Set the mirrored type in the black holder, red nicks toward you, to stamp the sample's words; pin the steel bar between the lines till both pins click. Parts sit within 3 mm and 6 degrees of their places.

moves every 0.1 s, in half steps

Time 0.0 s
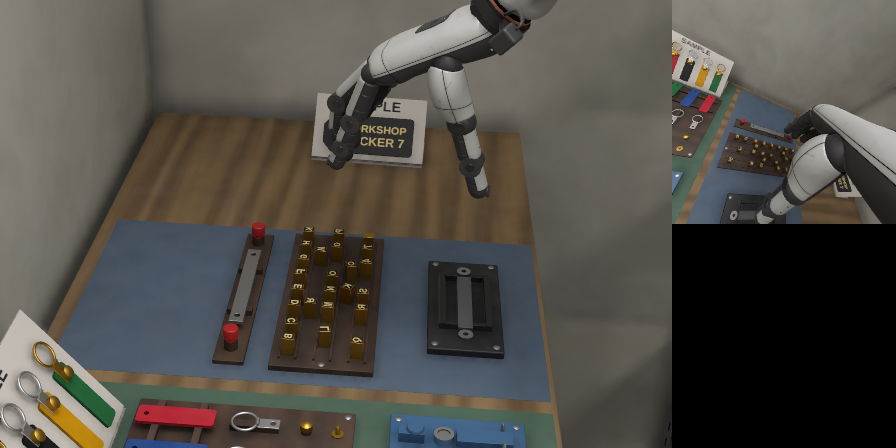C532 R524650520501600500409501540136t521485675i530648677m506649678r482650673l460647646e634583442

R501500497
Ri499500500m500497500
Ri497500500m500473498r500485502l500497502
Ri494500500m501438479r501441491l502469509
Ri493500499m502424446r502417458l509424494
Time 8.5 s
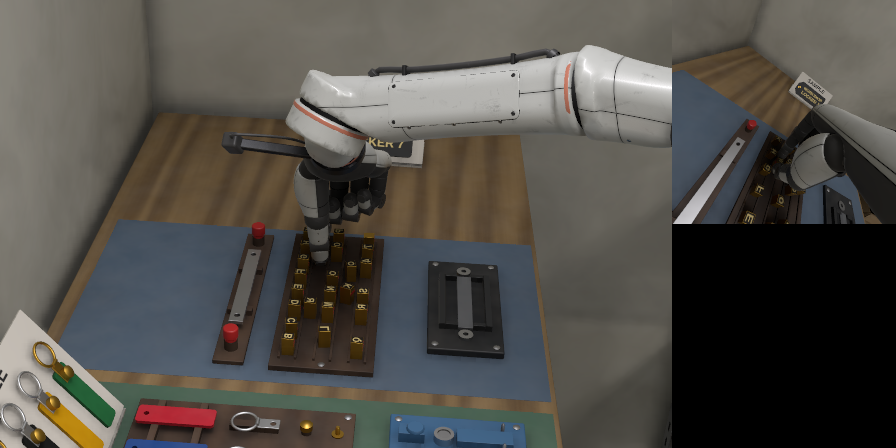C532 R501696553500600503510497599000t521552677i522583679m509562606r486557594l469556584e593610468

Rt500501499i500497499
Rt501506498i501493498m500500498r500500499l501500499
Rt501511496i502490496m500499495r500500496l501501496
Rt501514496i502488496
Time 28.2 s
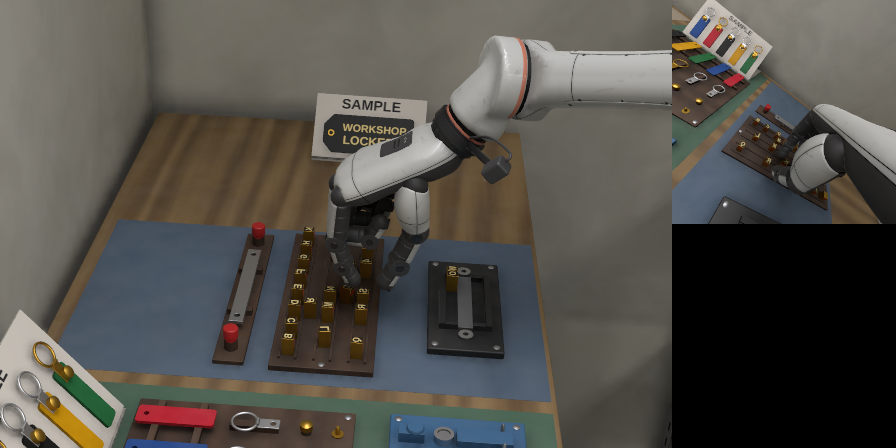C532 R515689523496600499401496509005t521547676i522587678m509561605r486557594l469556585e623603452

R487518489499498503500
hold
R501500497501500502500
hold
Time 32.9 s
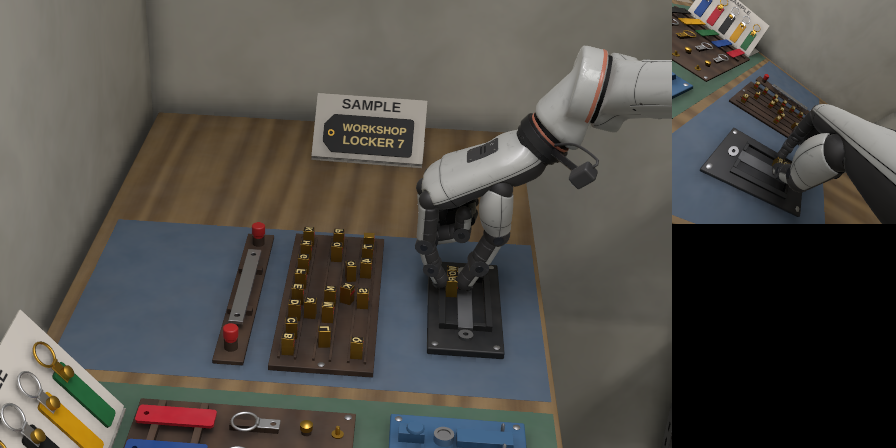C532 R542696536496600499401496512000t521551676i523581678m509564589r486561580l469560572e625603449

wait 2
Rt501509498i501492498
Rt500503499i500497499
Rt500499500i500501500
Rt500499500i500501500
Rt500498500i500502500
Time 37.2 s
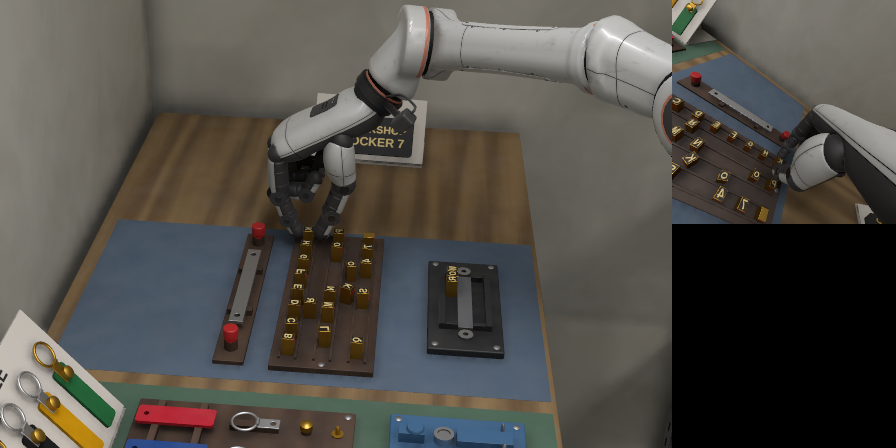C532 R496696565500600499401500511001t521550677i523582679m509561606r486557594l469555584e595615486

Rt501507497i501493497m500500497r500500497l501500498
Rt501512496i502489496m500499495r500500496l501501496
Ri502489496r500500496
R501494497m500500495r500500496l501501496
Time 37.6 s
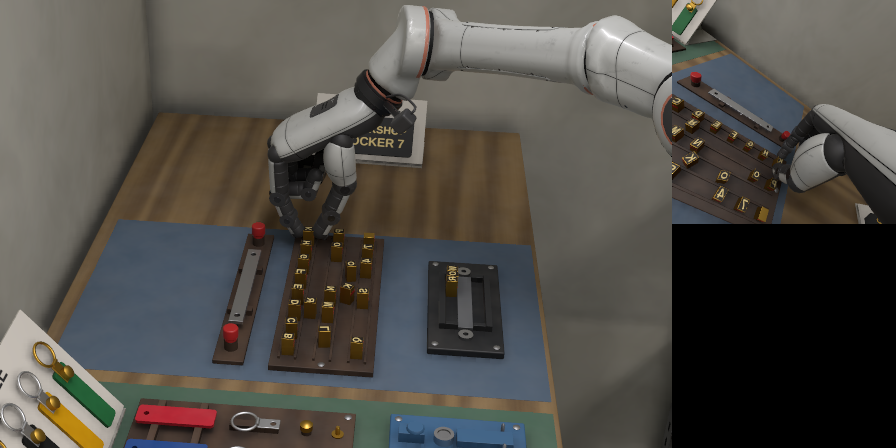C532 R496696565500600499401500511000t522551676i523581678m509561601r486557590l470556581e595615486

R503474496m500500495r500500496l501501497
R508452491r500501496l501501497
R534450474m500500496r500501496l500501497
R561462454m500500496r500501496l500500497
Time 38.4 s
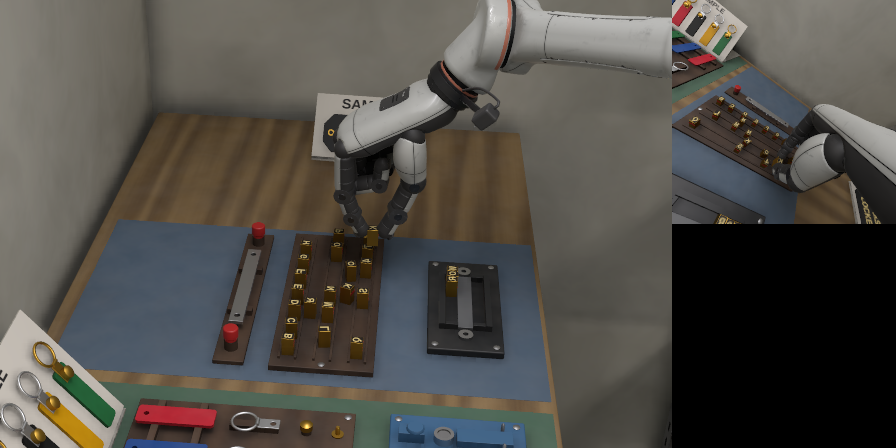C532 R519686547499600499401499511000t522551676i523581678m509562591r486559580l469559573e612605467

R586500433
R585500436498498497500m500502498r500502499
R583506439
R575514446
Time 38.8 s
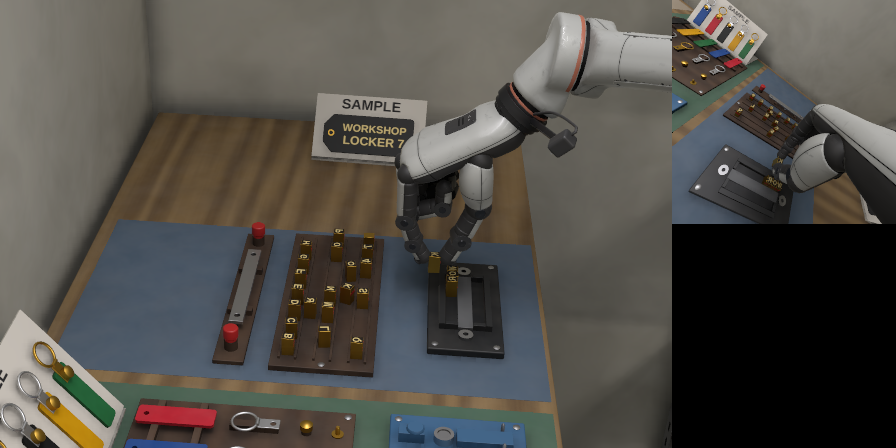C532 R537687533498600500401498511000t522551676i523581678m509564589r486561579l469560572e624603449

R547528469
R518538492
R503528501
R501510497
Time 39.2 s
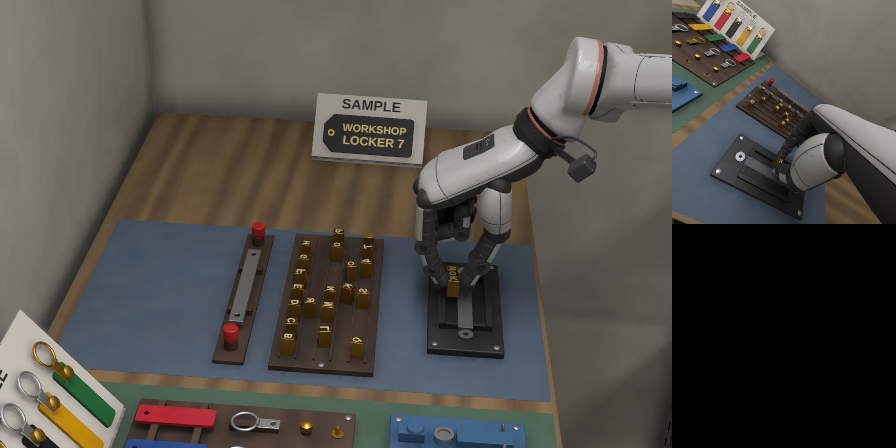C532 R541693531500600499401500510000t521551676i523581678m509564589r486561579l469560572e626603446

hold
hold
R501504502500504500500
R502510503500506500500
R502508503500504500500t502511497i501490497
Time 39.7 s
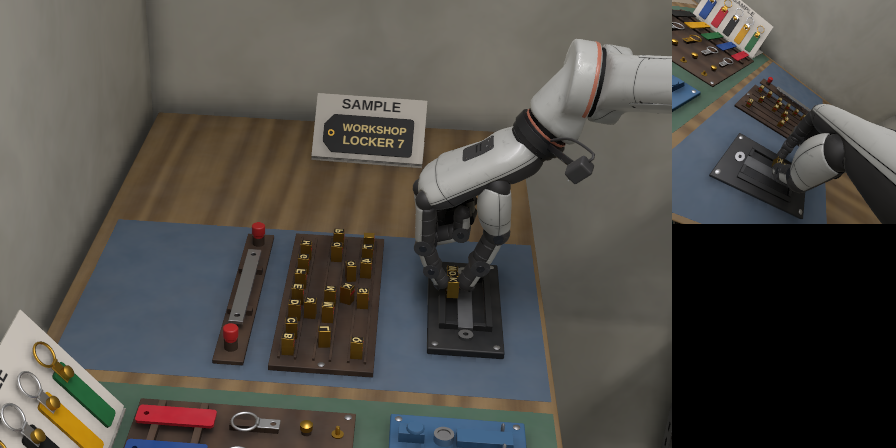C532 R541694532500600498401500513000t521551676i523581678m509564589r486561579l469560572e626603446

R498504501
R500506500
R502508499
R503506501
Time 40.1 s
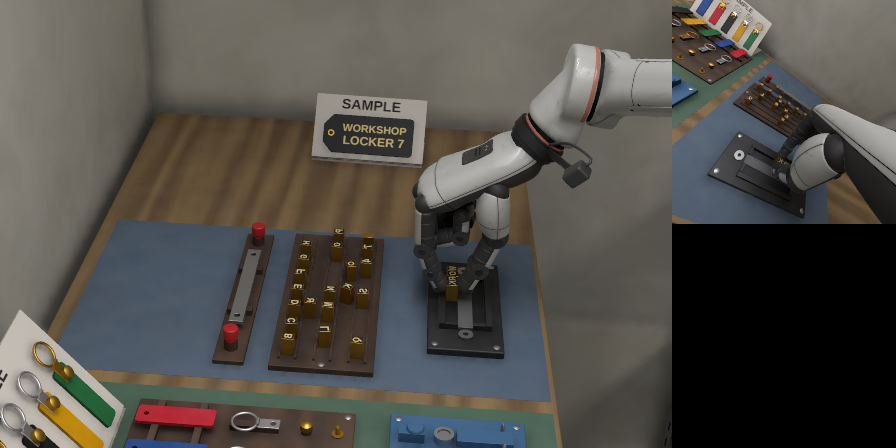C532 R541695533500600498401500513000t522551676i523582678m509564589r486561579l469560572e626603447

R501502502
hold
R502500499
hold
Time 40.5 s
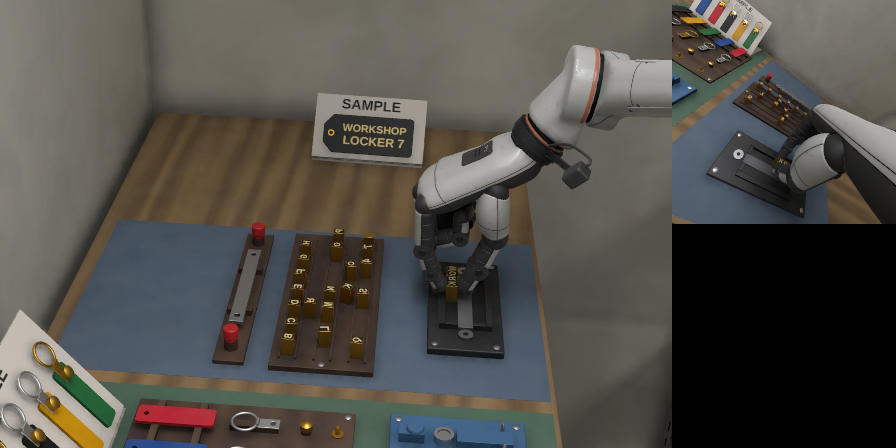C532 R541696533500600498401500513000t522551676i523581678m509564589r486561579l469560572e625603448

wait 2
Rt501505498i501494498
Rt499500500i500499500
Rt500499500i500501500
Rt500499500i500502500
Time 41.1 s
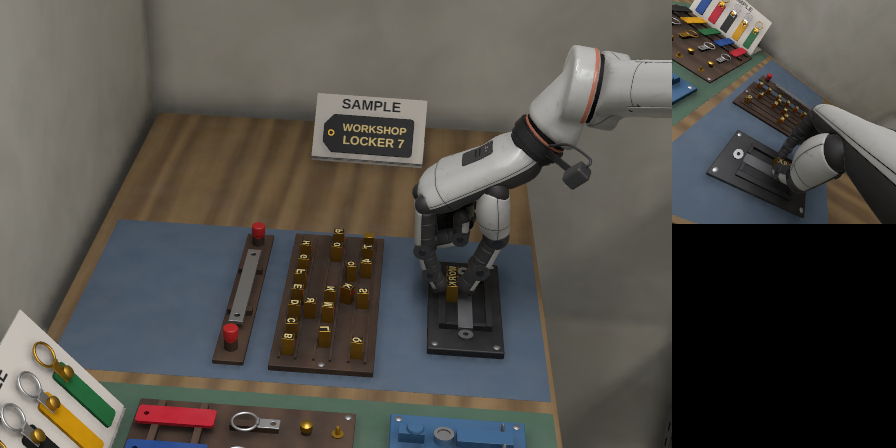C532 R541696533500600498401500513002t522550676i523582678m509564589r486561579l469560572e625603448

Rt500498500i499502500
Ri499502500
hold
Ri500502500m500500503r500498503l500499502
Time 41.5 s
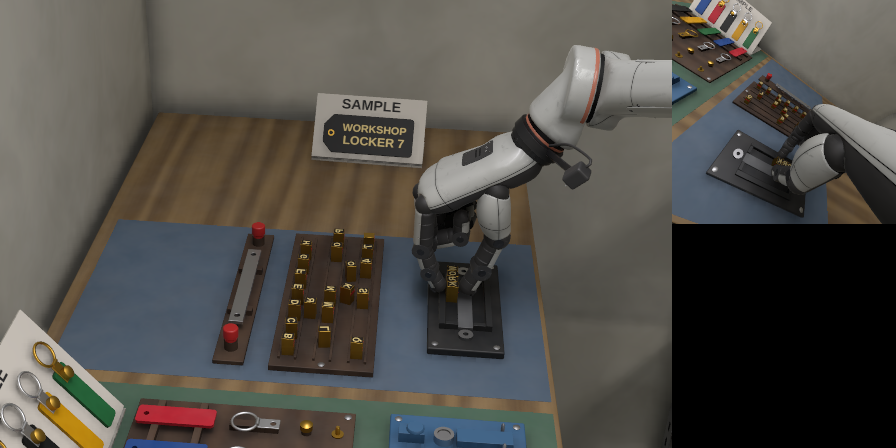C532 R541696533500600498401500513005t522548676i522584678m509564589r486561579l469560572e625603448

R501488497t500499500m500498510r500497509l501497508
R501466497m500499507r500499507l500498505
R493454495501512502500m500497507r500499504l501497505
R482462492501534502500m500498506r500500503l501498504
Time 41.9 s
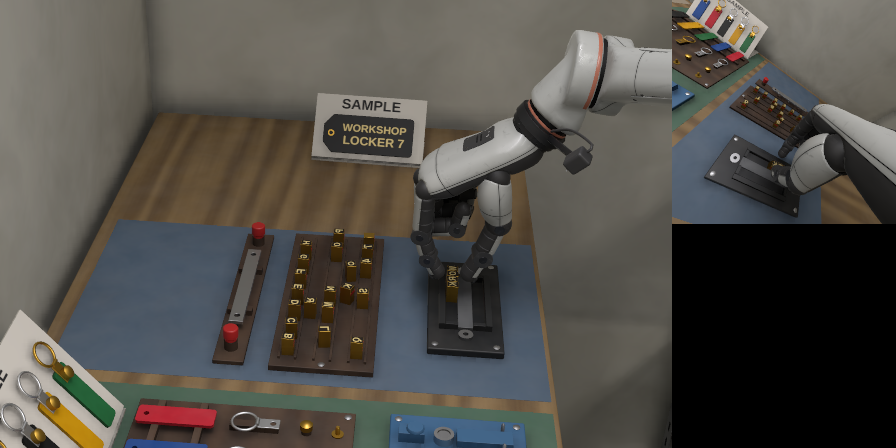C532 R541690533499600498401500517005t522547676i522586678m509562597r486558587l469557578e627603445

R476476490500546500500l501498504
R476490490500546500500r500500503
R474496491503544501500m499501503r500500503l500500502
R476498490503542501500r500500503
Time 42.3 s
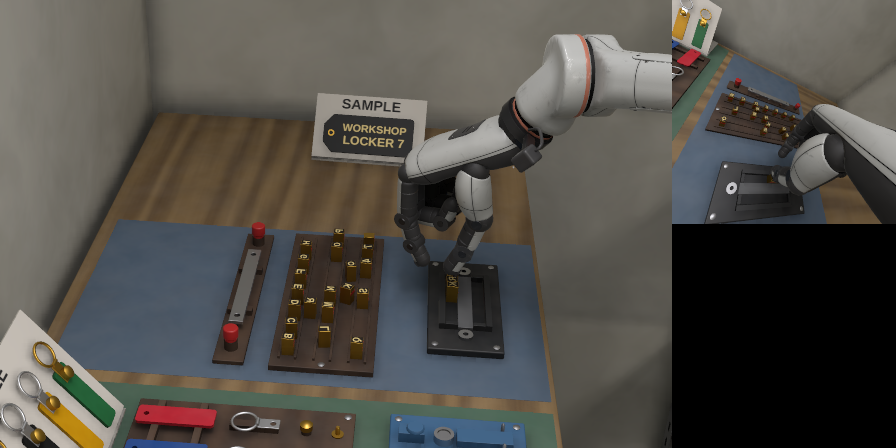C532 R536687532499600498411500546005t522547676i522586678m510560602r486558590l470555582e632604441

R478500489503540501500r500500503l501501502
R479500491503538501500m500501502
R477498492503538501500m500501501
R477500492501540502500
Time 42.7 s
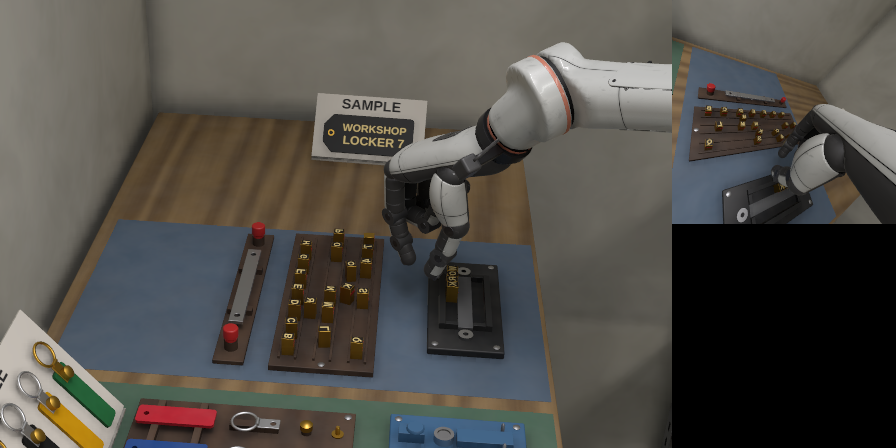C532 R530687531499600500432499573005t522547676i522586678m509561605r486558594l470555584e634605442

R476500490501540502500
R474500491502542499500
R472502491501548497500
R467500491502556499500
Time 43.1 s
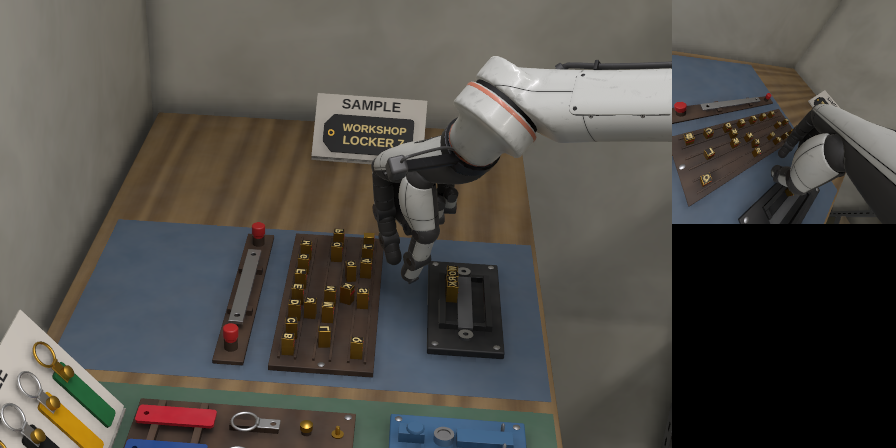C532 R525687530499600501455499589005t522547676i522586678m509562605r486558594l470555584e631604447

R466502489502562499500
R466504489501562497500
R472514491499550498500
R482526492499532498500
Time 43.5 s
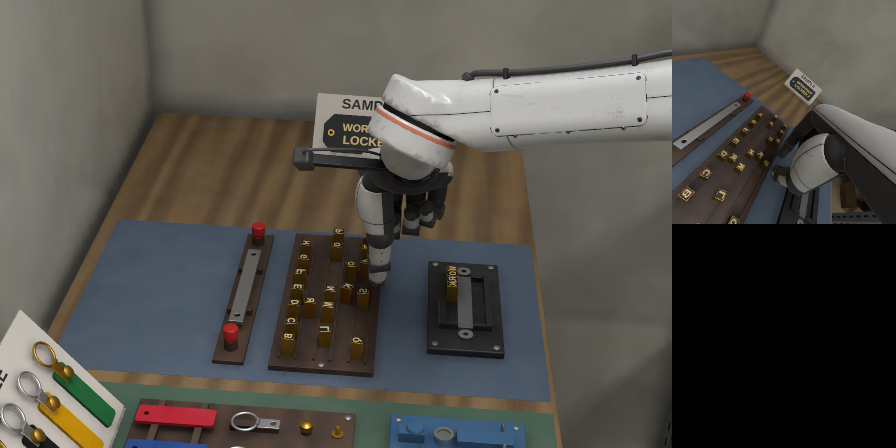C532 R517687529500600503503497600005t522547676i522586678m509562605r486558594l470555584e617603454

R493522495499516498500
R498510497
hold
hold
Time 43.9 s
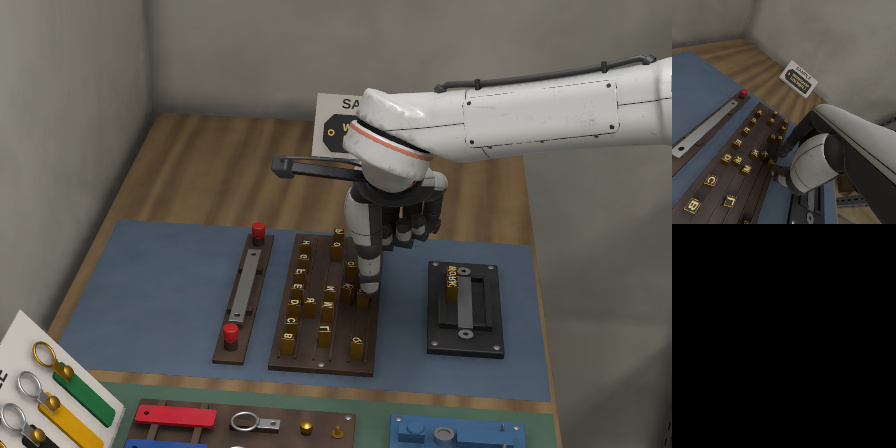C532 R516690528501600502510498599005t522547676i522586678m509562605r486558594l470555584e613604456

R495514498503500501500
R491524500504500503500
R493524499
R497516499
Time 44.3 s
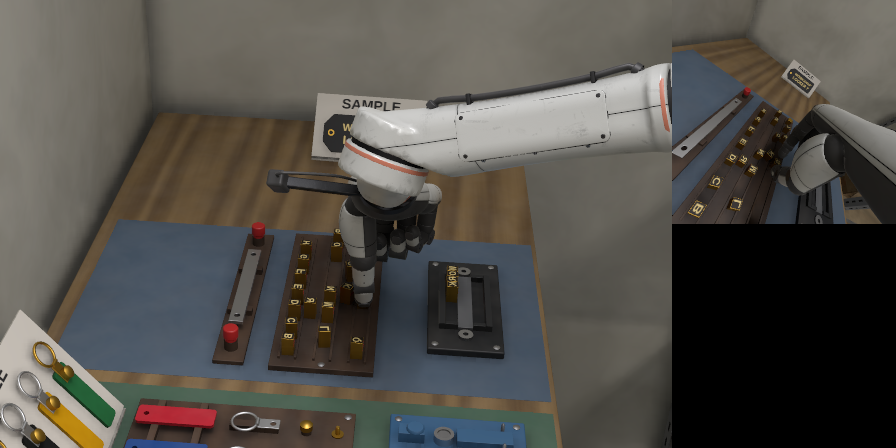C532 R514695529500600504510496599005t522547676i522586678m509562605r486558594l470555584e611604456

R499512498
R501506497
R501502497
hold
Rt499504500i500495500
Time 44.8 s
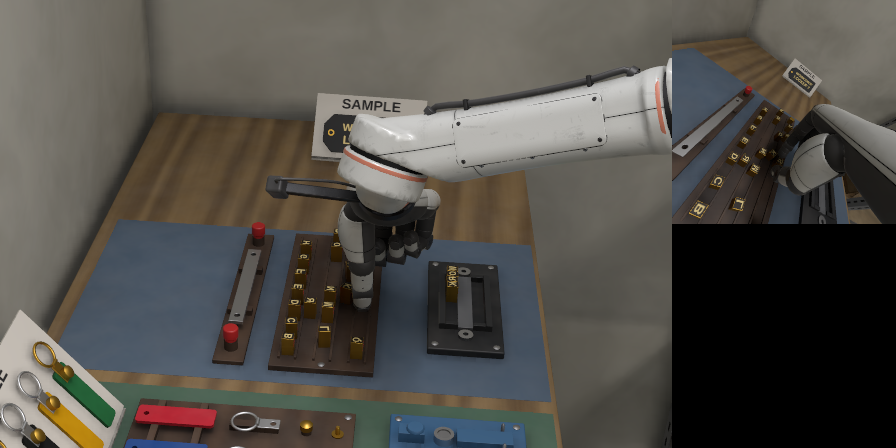C532 R514696529500600504510496599005t522547676i522586678m509562605r486558594l470555584e610604457

hold
Rt500504500i501495500
Rt500504500i500495500
Rt500501499i500497499
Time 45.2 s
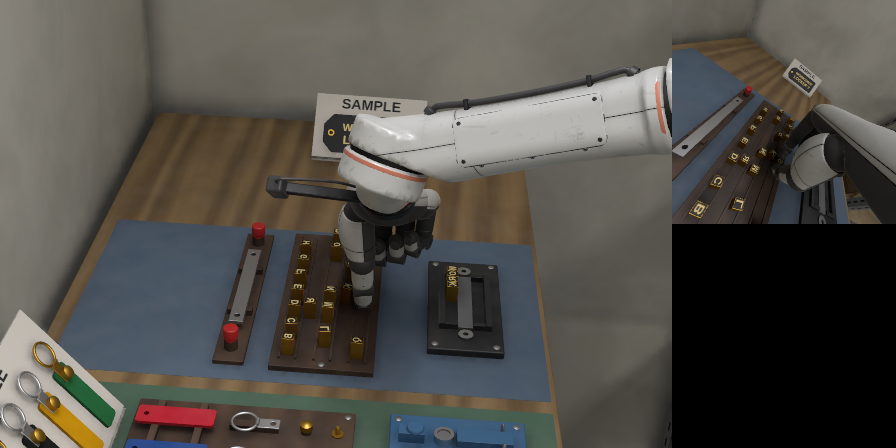C532 R514696529500600504510496599000t521551677i522581679m509562605r486558594l470555584e610604457

Rt501506498i501493497m500500498r500500498l500500498
Rt501510497i502489496m500499495r500500496l500500496
Rt502512496i502489496l501500496
R503486496m500500495r499500496l501501496
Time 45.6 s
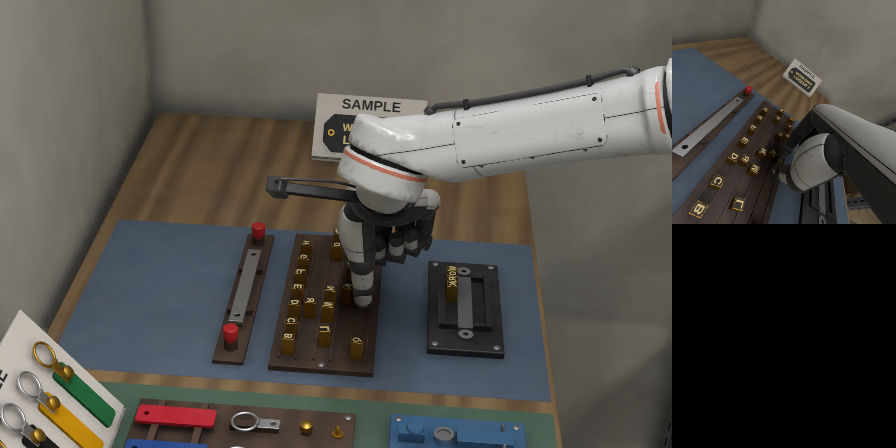C532 R514696529500600504510496599000t521551676i523579678m509561601r486557590l470556581e610604457

R503464496t501512497m500500495r499500496l501501496
R523454503r500500496
R556460514m500500496r500501496l500501497
R566492515498502501500m500500496r500501496l500501497
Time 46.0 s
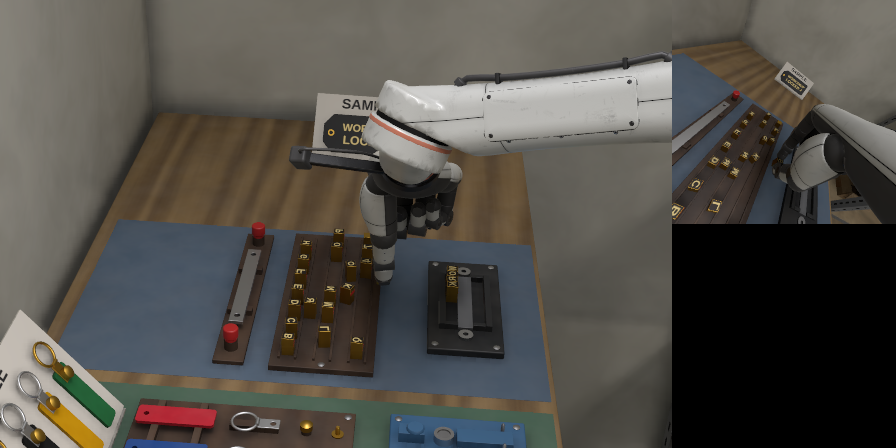C532 R520688531500600504510496599000t521552676i523580678m509561596r486558586l470557577e617603455

R547536510
R525558504m500500496r500501496l500501497
R509546500
R503524498t502511496m500501497r499502497l500501498
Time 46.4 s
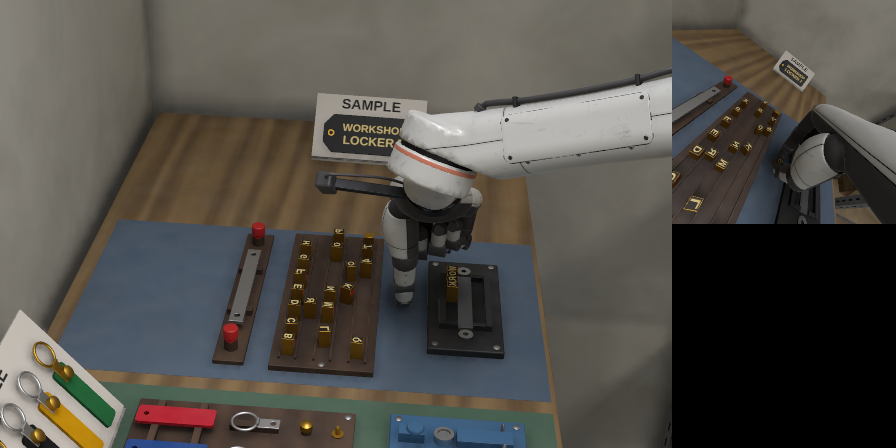C532 R527697532499600503510497599000t521552676i523580678m509562592r486559581l469558573e619603454

R501510497
Rm500502498r499502499
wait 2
Rt501506498i501494498
Rt500501500i500500501m500499501r500499500
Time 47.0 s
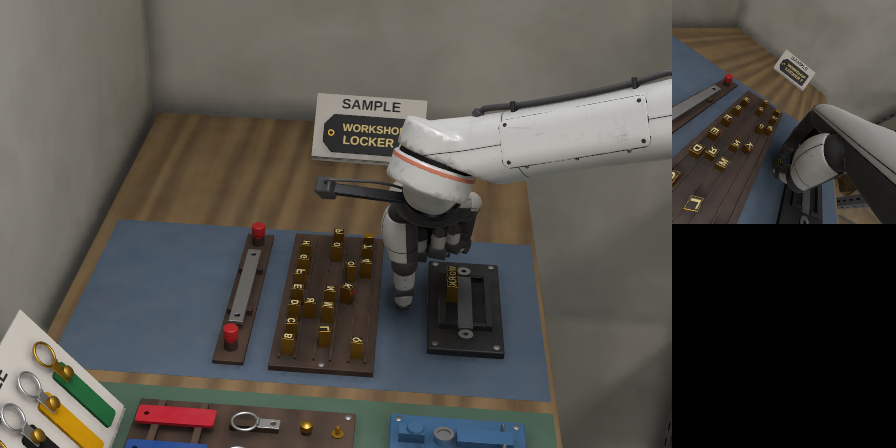C532 R527698532499600503511497599000t521551676i523580678m509564589r485561580l469559572e619603454

Rt500499500i500501500
Rt500498500i500501500
Rt500498500i500502499
Rt500498500
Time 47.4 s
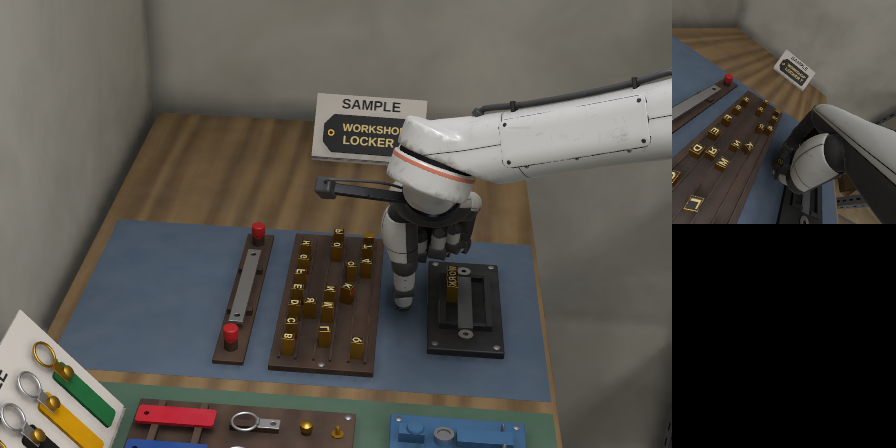C532 R527698532499600503511497599002t521549676i523582678m509563590r486560580l469559572e619603454

Ri499502500
Ri499503500m500498504r500499502l501498503
R501486497500498500500m500496506r500498509l501497508
R501462497500496500500t500499500i499502500m500499510l500499506
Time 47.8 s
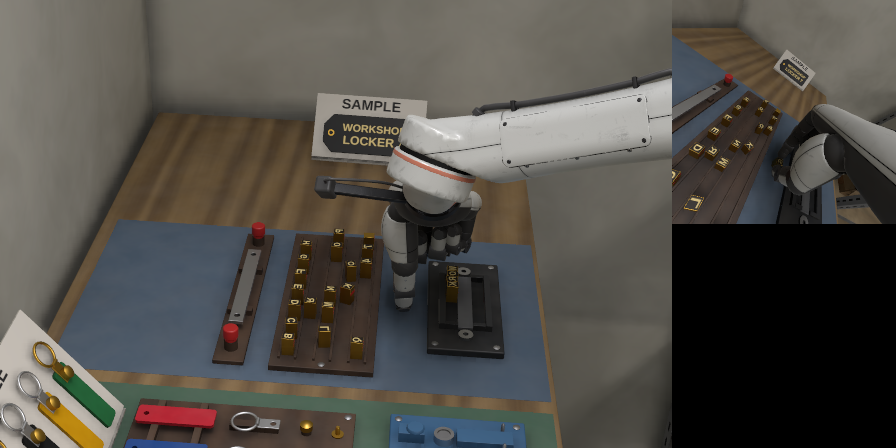C532 R527698532500600503510497599004t521548676i523584678m509562593r486559581l469557574e619603454

R502454499500480500500r500499504l500499503
R503468501502452499500i500501500m500501504r500500503l501500502
R503484501503436501500m499500503r500500503l501500502
R503492501501436502500m499500503r500500503l500501504
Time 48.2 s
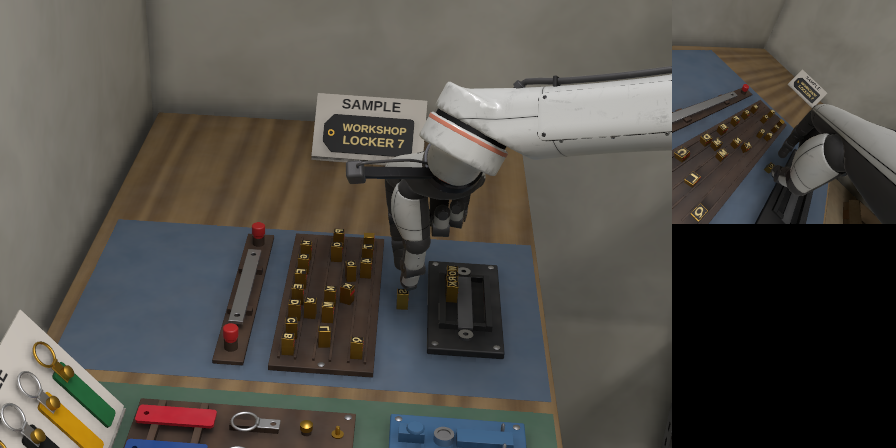C532 R527690533499600503480497598005t521547676i522586678m509561601r486557590l469556580e628603449

R503496501501440502500m500500503r500500503l500500502
R502498499502448503500m500501503r500500503l501500502
R502500499502456503500
R503500501501460502500l501499502
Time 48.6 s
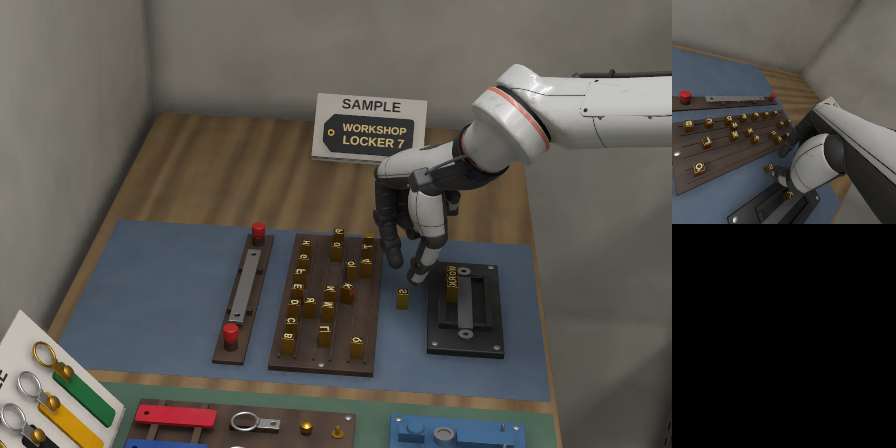C532 R527690533498600502445497584005t521547676i522587678m509561605r486557593l469556583e632604445

R501500502501460502500
R501498502501462502500
R501500502499462503500
R502500499499460503500
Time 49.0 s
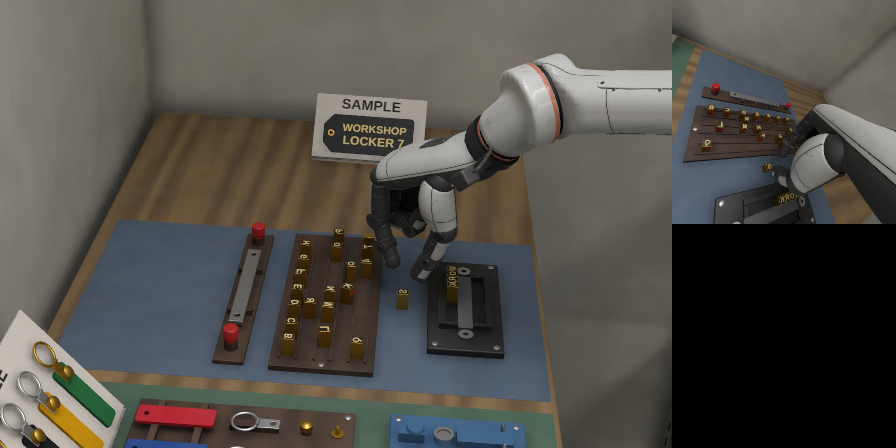C532 R527690534497600502421496561006t521547676i522586678m509562605r486557594l470555585e631604444

R502500499499460503500
R500502500499458503500
R500502500499456503500
R500502500498456501500
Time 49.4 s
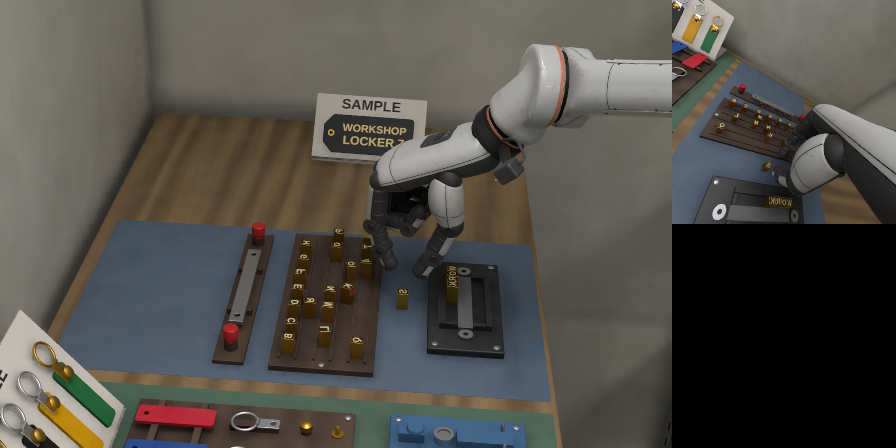C532 R527690534495600501405495532006t521547676i522586678m509562605r486557594l470555585e626603448

R500510500498462501500
R500518500498470501500
R502514499498484501500
hold
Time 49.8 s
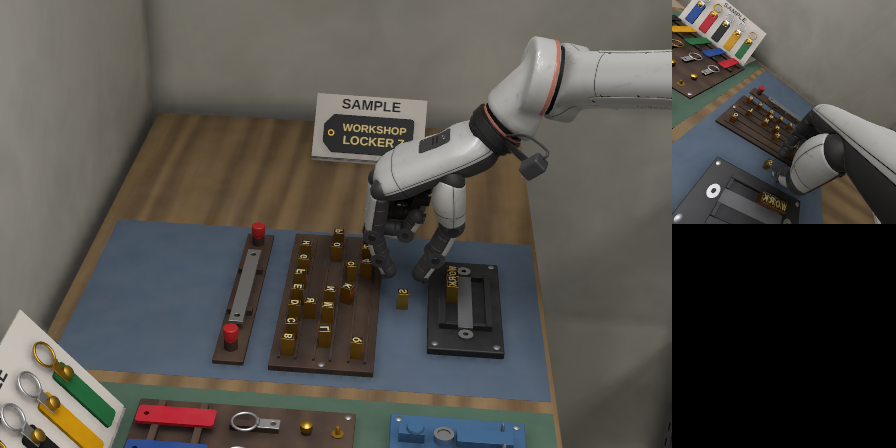C532 R527693535495600499401495510006t521547676i522586678m509562605r486557594l470555585e622603454

R501500497500500500500
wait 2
R502500495
R501512490500496500500
R500522484500492500500
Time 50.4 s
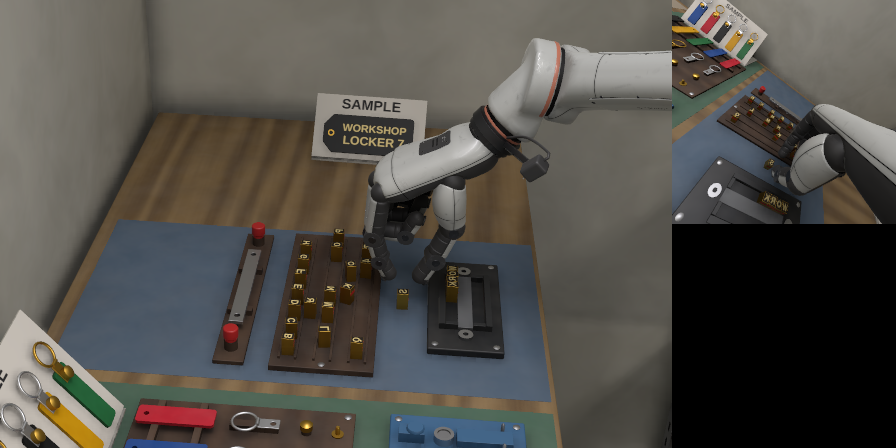C532 R527693534495600499401495509006t521547676i522586678m509562605r486557594l470555585e622603454

R499524487
R500518491
R502512495
R502506495
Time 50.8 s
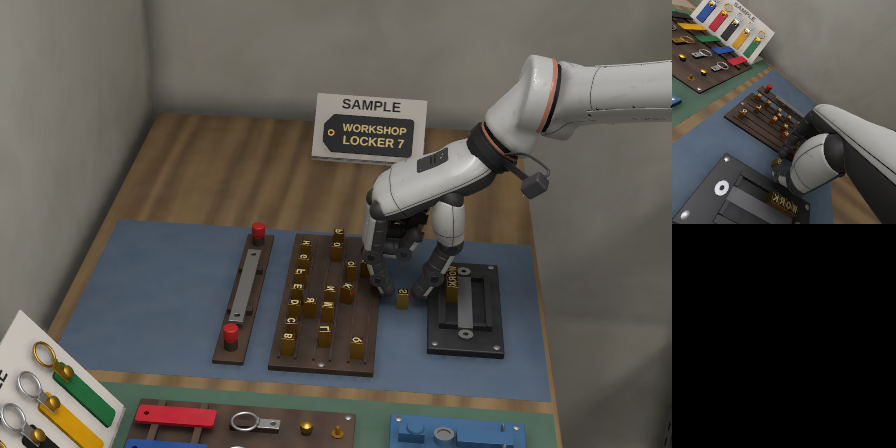C532 R526698532495600499400495507006t521547676i522586678m509562605r486557594l470555585e621603454

R501502497
hold
Rt501501500i500499500
Rt500503500i500496500
hold
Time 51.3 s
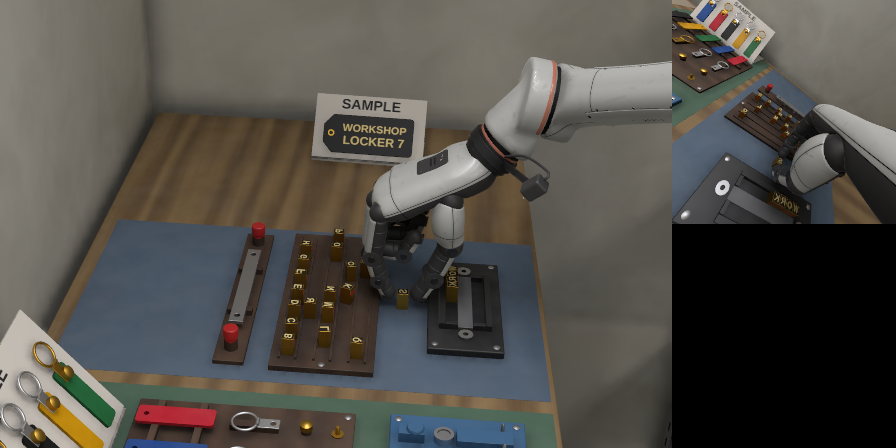C532 R526698532495600499400495507004t521548676i523585678m509562605r486557594l470555585e621603454

Rt500503500i500496500
Rt500503500i500496500
Rt500499500i500499500
Rt501504499i501496498m500500498r500500498l500500499
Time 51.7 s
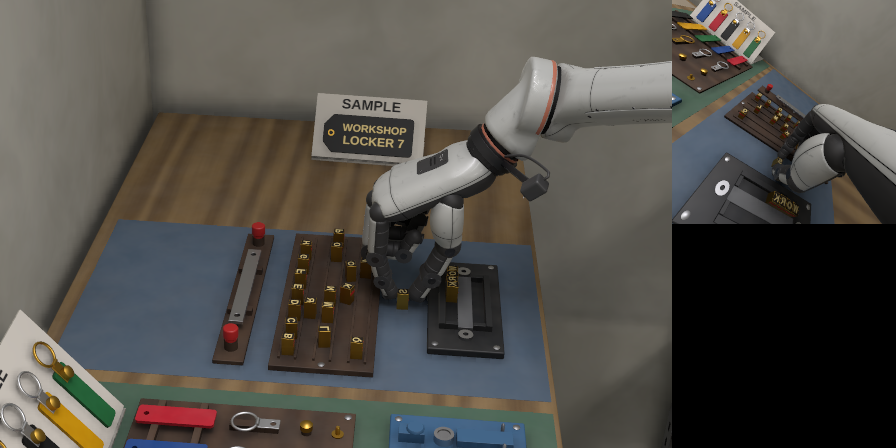C532 R526698532495600499400495507001t521550676i522583678m509562605r486557594l470555585e621603454

Rt501509497i501491496m500499495r500500496l501500496
R501496497t501512496i501490496r500500496
R501478497m500500495r500500496l501501496
R506456494m500500495r500500496l501501496
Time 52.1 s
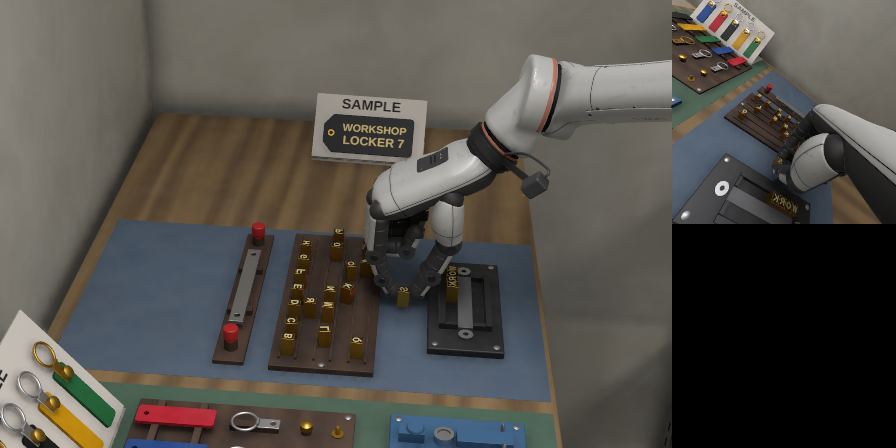C532 R526696532495600499400495507000t521551676i523581677m509561600r486557589l470556580e621603454

R526446490502502499500t501510497r500500496
R548448484501504497500m500500496r500501496l500501497
R564474480499504498500m500500496r500501496l500501497
R565506482499504498500
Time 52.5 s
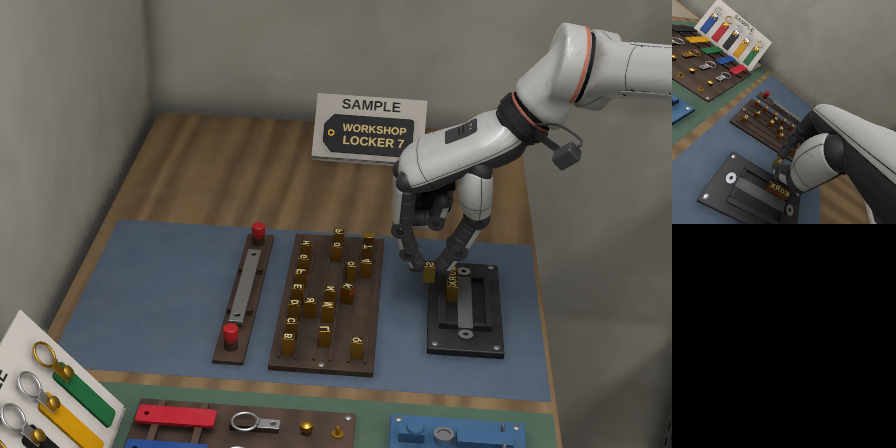C532 R535687529495600500401495509000t521551676i523581677m509562595r486558584l470557576e627604445

R544528489m500500496r500501496l500501497
R515534498
R504524503m500501497r499502498l500501498
R502508499
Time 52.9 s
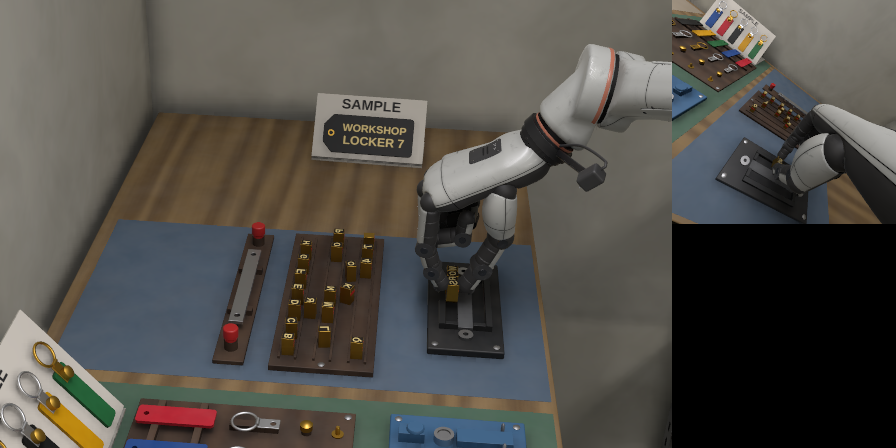C532 R541693529495600499401496510000t521551676i523581677m509562591r486559581l469558573e628604443

R503500496499500498500m500502498r499502499l500501499
R501500497
hold
hold
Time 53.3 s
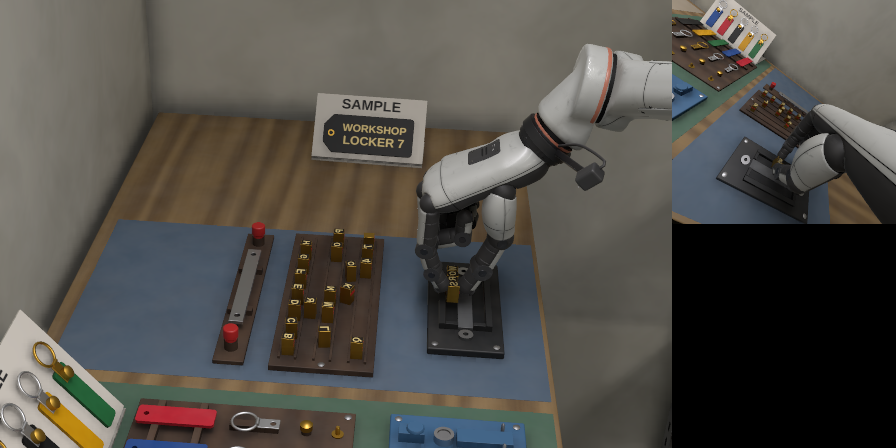C532 R541693529496600499401496510001t521551676i523581677m509564589r486561580l469559572e628604443

hold
R503504501500502500500
R502510503500504500500
R499510503
R498506501
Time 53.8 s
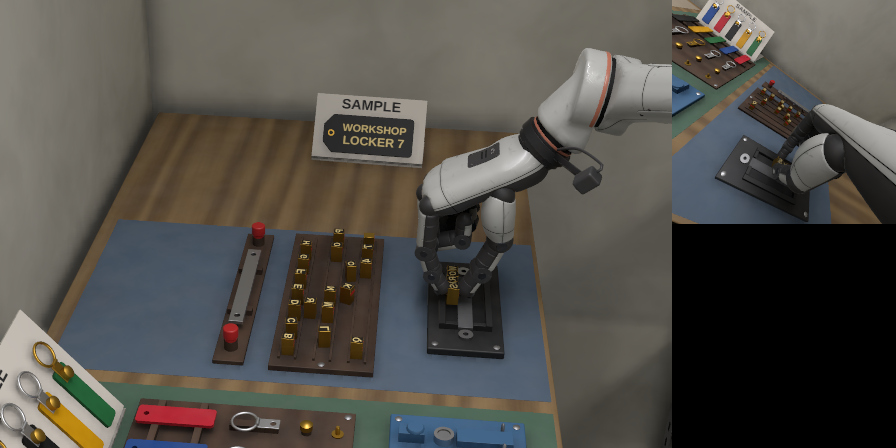C532 R541694529496600498401497512001t521551676i523581677m509564589r486561580l469559572e627604444

R500506500
R502508499
R503506501
R501502502
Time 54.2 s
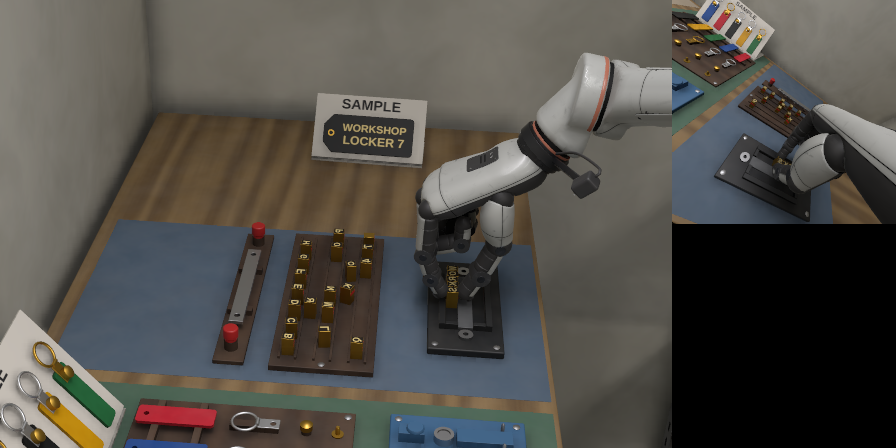C532 R541696530496600499401497512001t521551676i523581677m509564589r486561580l469559572e627604445

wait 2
R502500499t500508498i501493498
Rt500503499i500498499
Rt500499500i500501500
Rt500499500i500501500
Rt500498500i500501500
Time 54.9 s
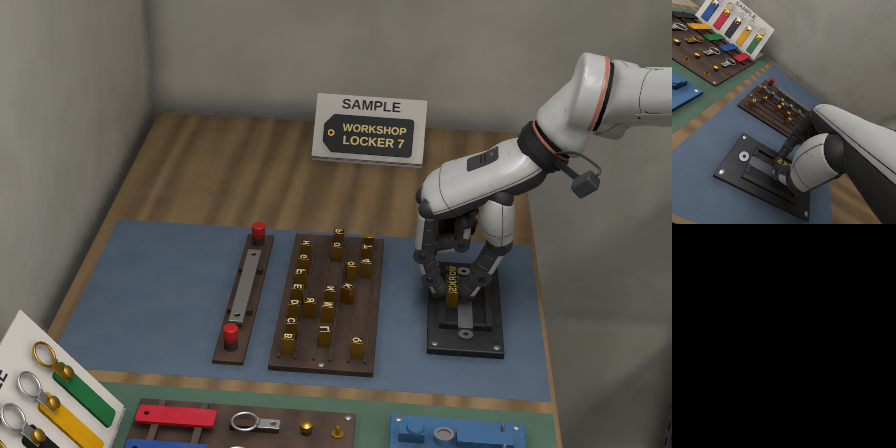C532 R541696530496600499401497512003t522549676i523583677m509564589r486561580l469559572e627604445

Rt500499500
R501496497
R501478497
R497458499t500501500
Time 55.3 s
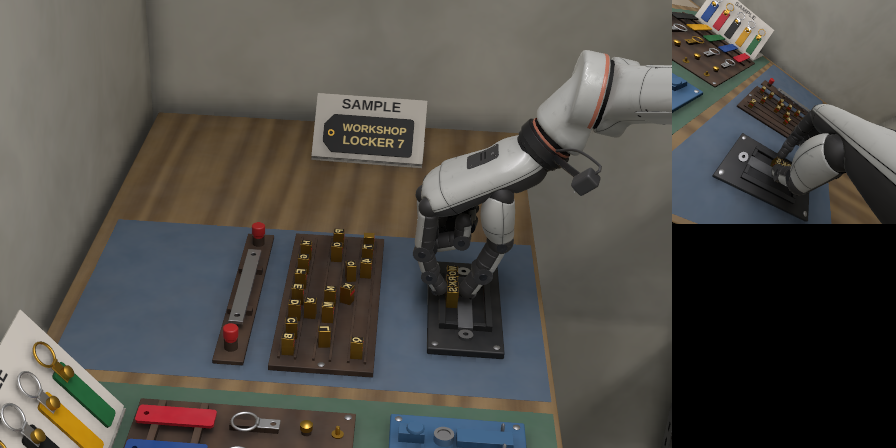C532 R541694531496600499401496512004t522548676i523583677m509564589r486561580l469559572e627604445

R473456513m500500503r500499502l500499502
R445466529t500499500i500502500m500498506r501499502l500498505
R427484541499500498500m500498511r501498509l501496506
R420494545501500497500t500498501i499502501m500499505r500499506l501498507
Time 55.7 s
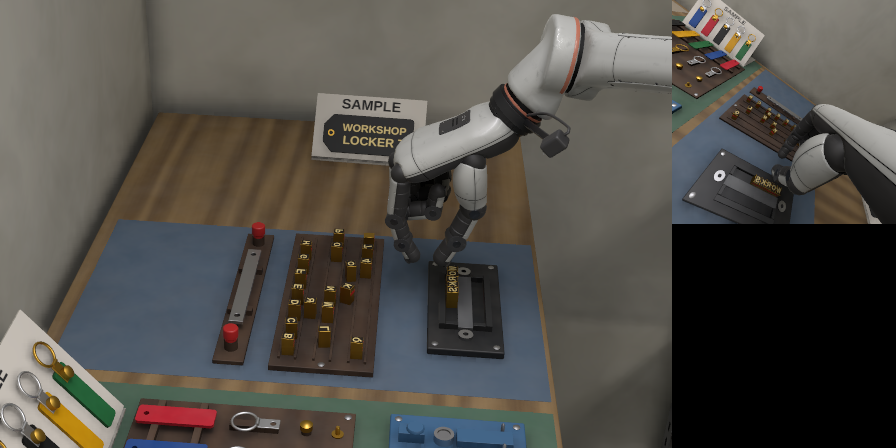C532 R531687537497600498401498512004t522548676i523585677m509562596r486559584l469557577e622603453

R418500546m500500503r499499504l501500505
R418500546m499500503r499500503l500501504
R420500545503500501500m499501505l501500502
R418498546m500500503r500500503l501500502
